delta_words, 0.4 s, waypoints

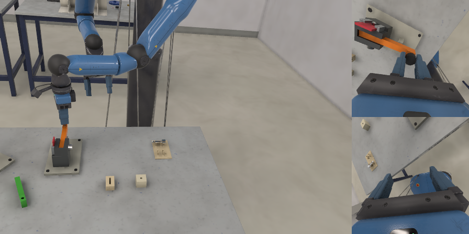R -259 691 1197, 21 82 -53, -92 35 18, 94. L -345 694 972, 0 100 0, -43 0 90, 27. Base. Camera 827, 7 54 84, 99 -13 0

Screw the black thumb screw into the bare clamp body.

R right 0 L down 10 away 1 tipaway 0 close 10 B500500500
